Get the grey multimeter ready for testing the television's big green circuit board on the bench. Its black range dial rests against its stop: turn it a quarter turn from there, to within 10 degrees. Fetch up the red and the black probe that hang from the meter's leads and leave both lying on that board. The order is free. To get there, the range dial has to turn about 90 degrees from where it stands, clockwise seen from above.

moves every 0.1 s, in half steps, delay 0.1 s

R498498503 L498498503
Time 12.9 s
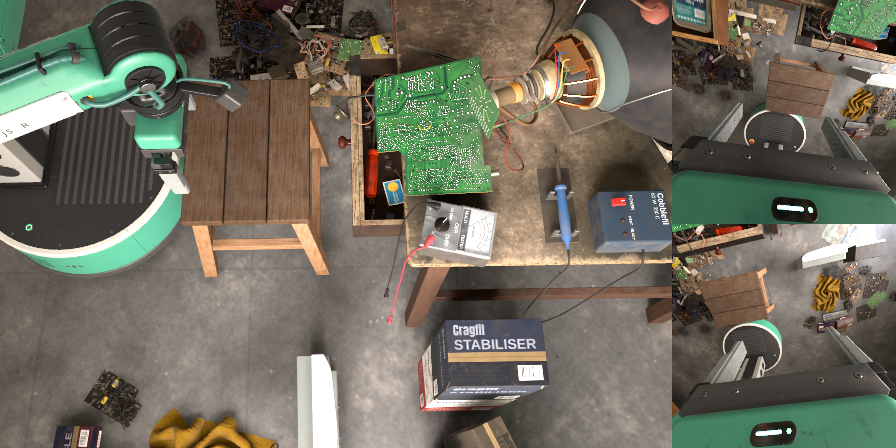C570 R447693349501600500502500400110e359648318 L473717460500600500502500400110e418677534

R497498501
R498500492502500497500 L497498501
R501502479505500491500 L497498501
R503506464507498488500e481518477
R504512451508496484500e471524471
R505516442511496478500e464536459
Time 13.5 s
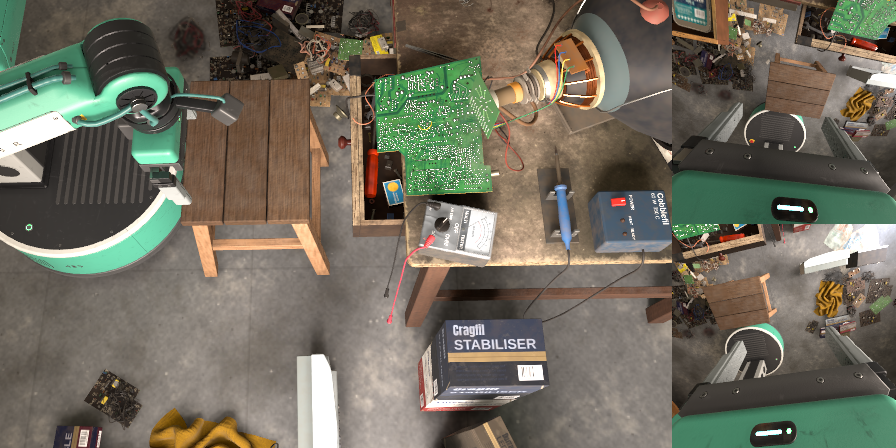C570 R448694343507600504503504400110e354653312 L473717460500600500502500400110e418677534

R507522434514494473500e457550451
R510530429514494469500e455560447
R512540430513492466500e455572447
R516546435514490464500e458582449
R521552442514490462500e464594451
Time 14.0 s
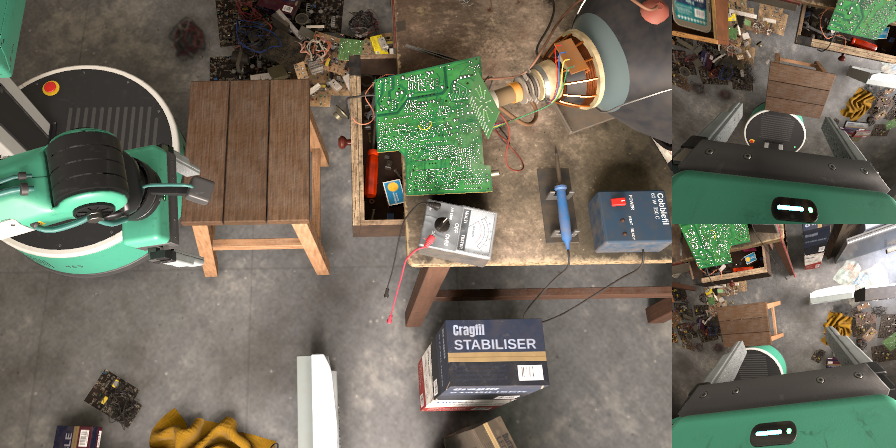C570 R451703324533593518513515402110e341671298 L473717460500600500502500400110e418677534

R527558455512488461500e471604455
R531560472510486460500e481608463
R536560487509486459500e490610470
R540556503508486460500e499608478
R542550519507488462500e507608485
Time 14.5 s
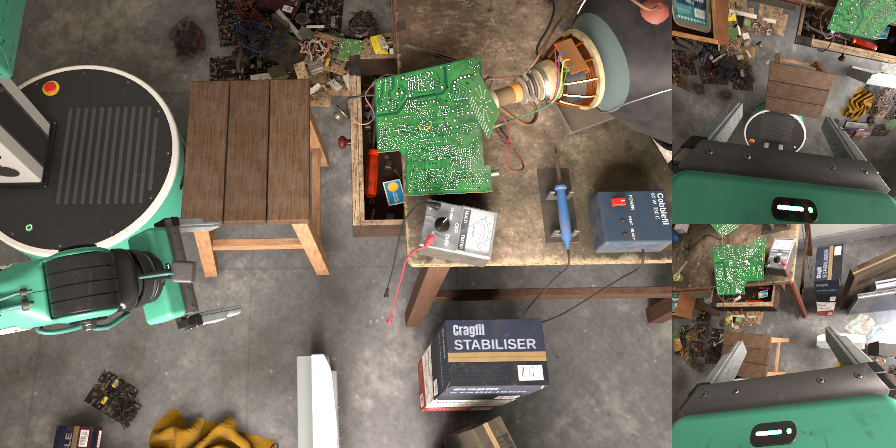C570 R459718314559574532529518406110e336695289 L473717460500600500502500400110e418677534

R543544533504488463500
R541534544503488464500e520590498
R536528545502490469500e521582503
R533518546503490472500e526574507
R527512544503492476500e524558507
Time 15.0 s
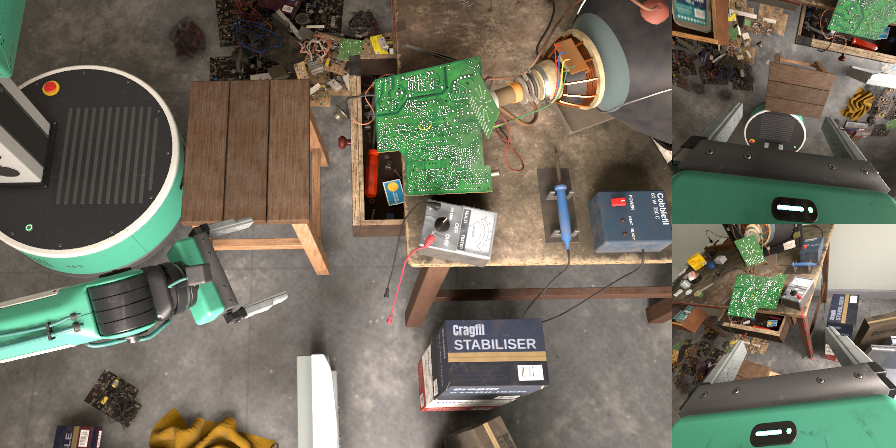C570 R473730324576548544546509411110e341724288 L473717460500600500502500400110e418677534

R519504537501494482500e525546508
R512500526500496488500e519534507
R505498515500498493500
hold
hold
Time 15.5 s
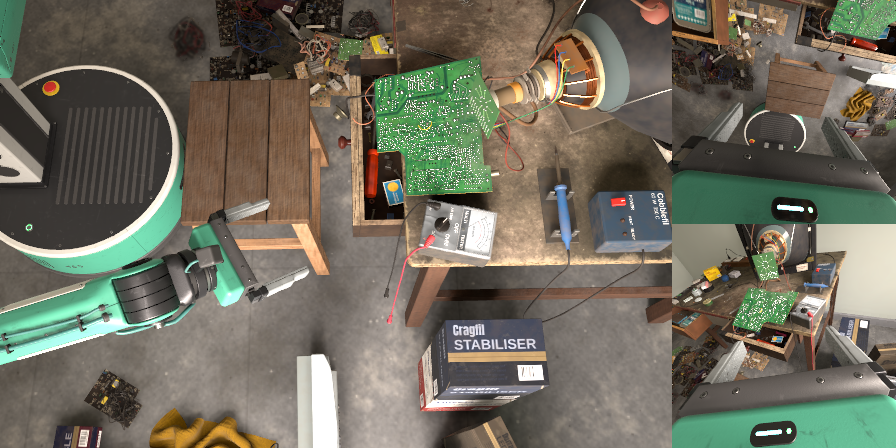C570 R477732331579538548550503414110e344730289 L473717460500600500502500400110e418677534

hold
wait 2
R495496501
R493494503
hold
hold
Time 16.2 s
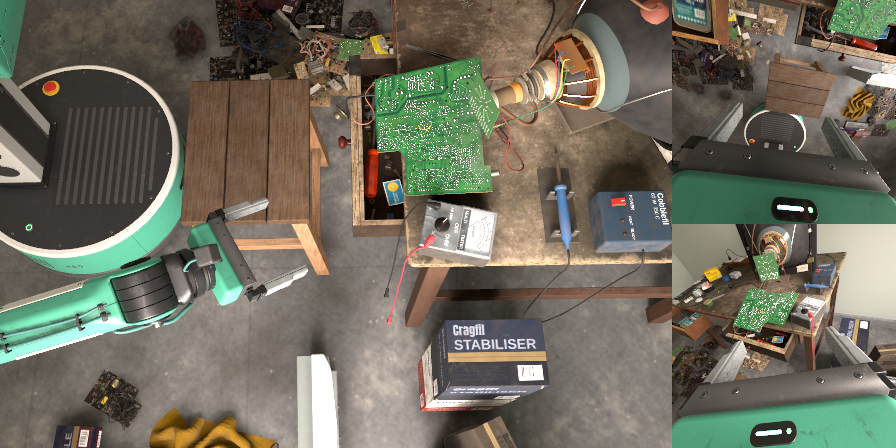C570 R477732331579538548550503414110e343730289 L473717460500600500502500400110e418677534

R501500503500500500460
R515508507496496502460
R529516513490494505460
R545524518484492507460
R557528522480490509460
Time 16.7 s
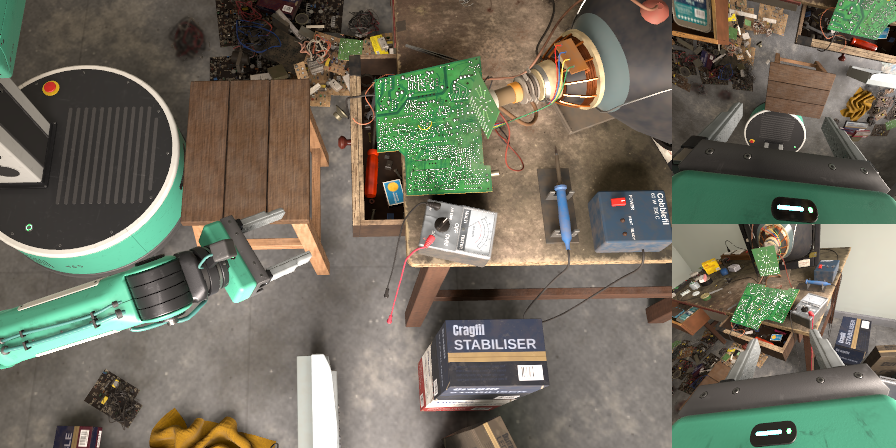C570 R481735332577542548553501415058e349736291 L473717460500600500502500400110e418677534

R571536526478488513472
R581542528476488513500
R588546532476488513500
R591546531476488513500
R592544530477488512500
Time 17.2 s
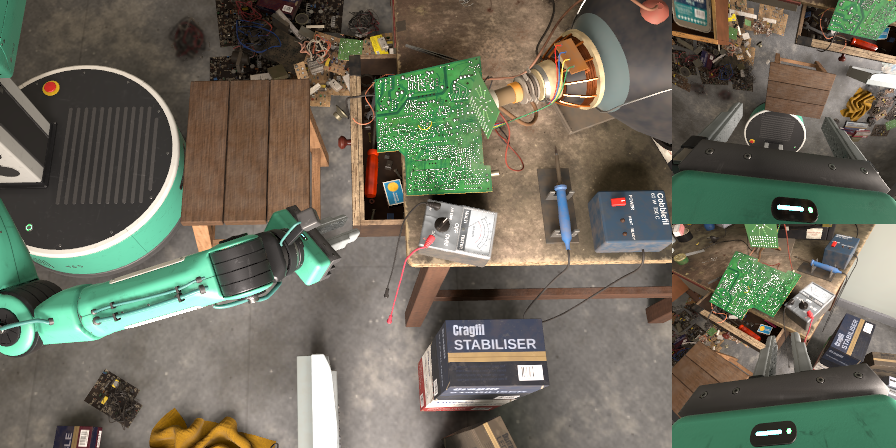C570 R503747339565561546563491423020e378746304 L474717460500600500502500400110e418677534

R591544527478490510500
R583542525480492509500
R575538522483492509500
R562530517485494505500
R548524513488496504500
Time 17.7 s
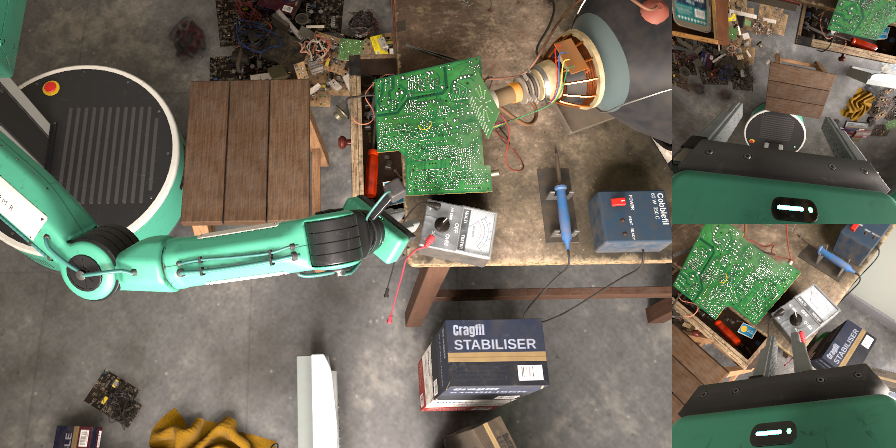C570 R528759347553575540572484433020e408740328 L474717460500600500502500400110e418677534

R533516508491498504500
R519510504
R508504502
hold
hold
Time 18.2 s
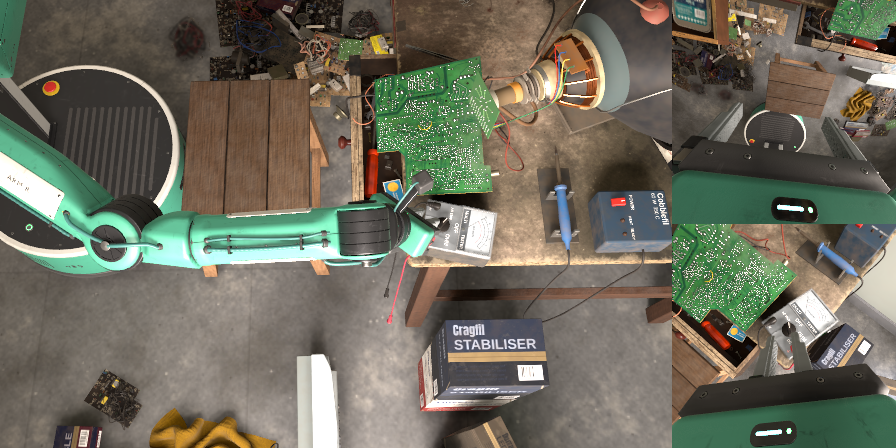C570 R533762348551577537574483434020e414737335 L473717460500600500502500400110e418677534

hold
R508514502
R517530503500502500500
R522538506
R521534508498504499500
R517528510
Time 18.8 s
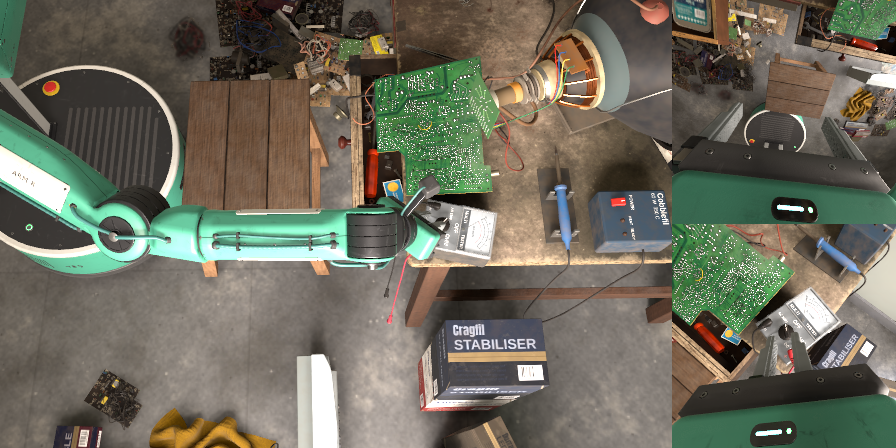C570 R538769349551577537573483433020e418736342 L474718460500600500502500400110e418677534

R513520510
R508512510
R503508507
R500502504
hold
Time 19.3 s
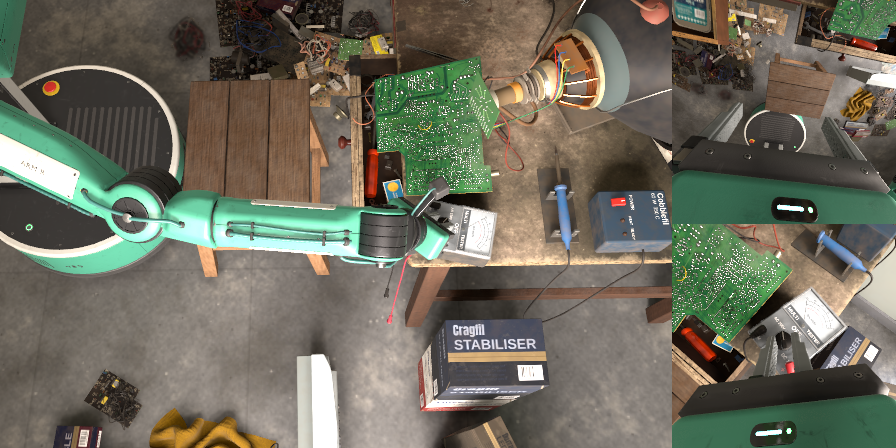C570 R541774350552577536572483433020e420735347 L473717460500600500502500400110e418677534

hold
R496500502500500500480
hold
hold
hold
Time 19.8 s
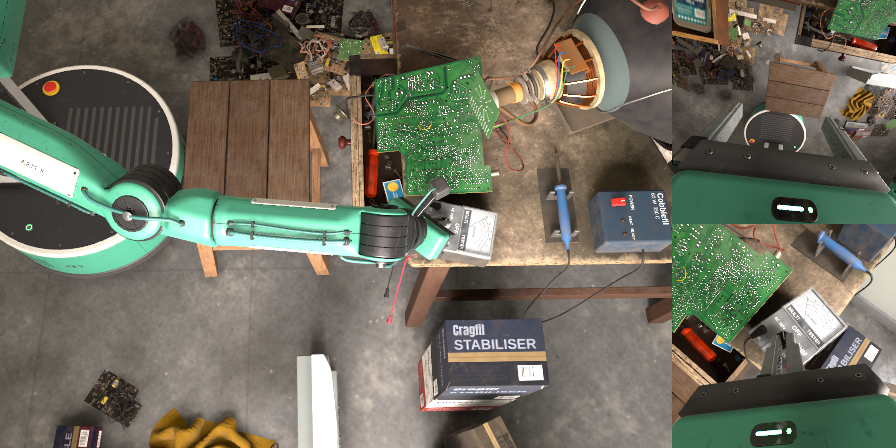C570 R541774350552577536572483433007e420735347 L473717460500600500502500400110e418677534

hold
R498502503
R498506503500502500500
R498506503502510501500
R498506503504520505500
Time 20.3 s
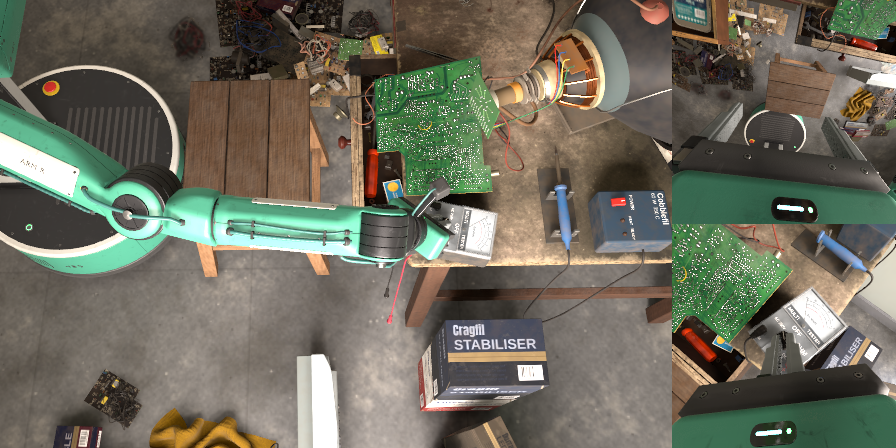C570 R541774350552578535571483432007e420736346 L473717460500600500502500400110e418677534

R498506503508528507500
R498506503508532507500
R498506503509534505500e489512487
R498506503510534506500
R498506503510534506500
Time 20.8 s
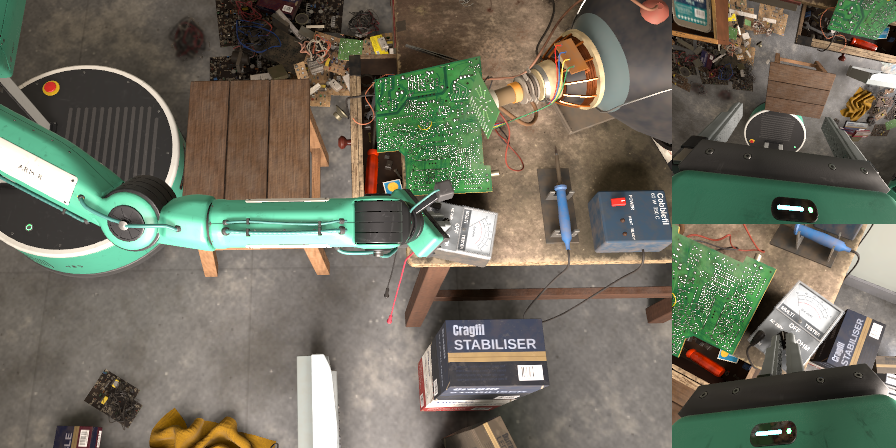C570 R541774350557578526550492414007e417739342 L473717460500600500502500400110e418677534

R498506503510534503500
R498506503508534502500
R498506503506534501500
R497506505503536502500
R498506503503536502500
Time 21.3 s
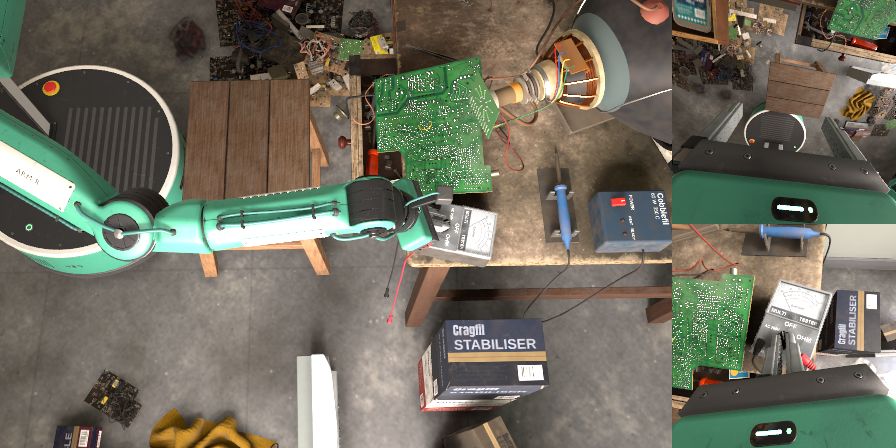C570 R541774350561578512521499402006e415742340 L473717460500600500502500400110e418677534

R498506503502534501500
R498506503502534501500
R498506503502536501500
R498506503502536501500
R498506503502534501500
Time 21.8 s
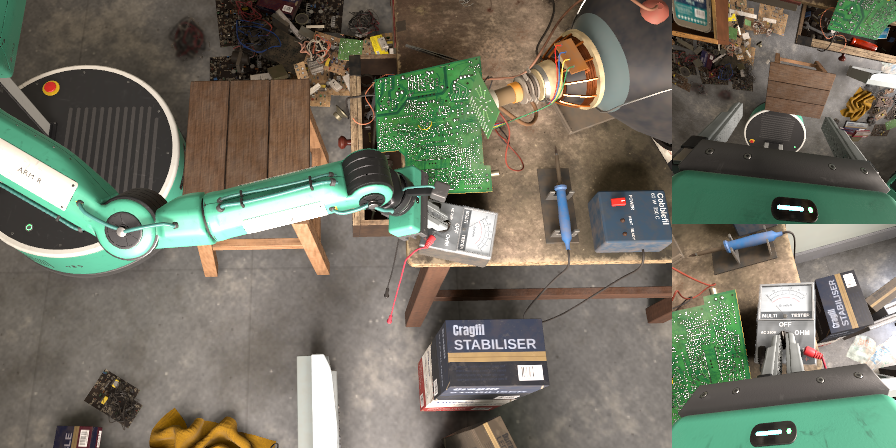C570 R541774350561578492487500401006e416742342 L473717460500600500502500400110e418677534

R498506503500534500500
R498506503500536500500
R498506503502536501500
R498504503502534501500
R498504503502534501500
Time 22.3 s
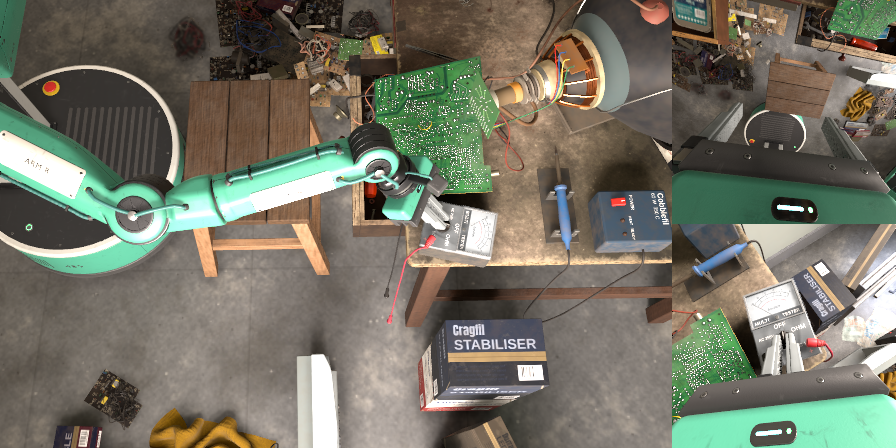C570 R541774350557578474458500409006e419741347 L473717460500600500502500400110e418677534

R498504503502534501500
R498504503502532501500
R496504502500524500500
R497504501500516500500
hold
